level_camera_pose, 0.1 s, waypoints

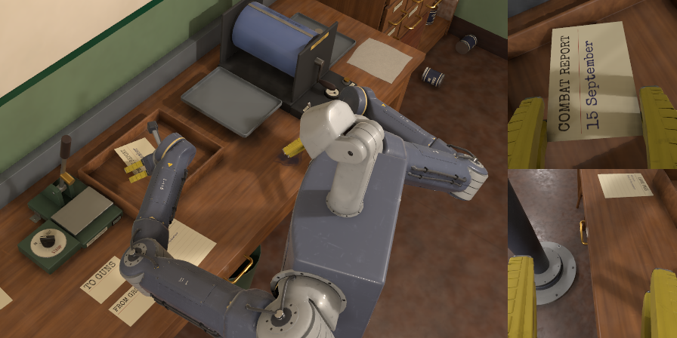R 248 1417 1245, -57 62 -54, -69 0 73, 110. L -183 1472 1274, -36 80 48, 82 3 57, 95. Camera 1537, 6 75 66, 100 -8 0
R562854561443562446431500573110 L454868568464580548582503557095

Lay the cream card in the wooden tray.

L454872569464579549582502557089
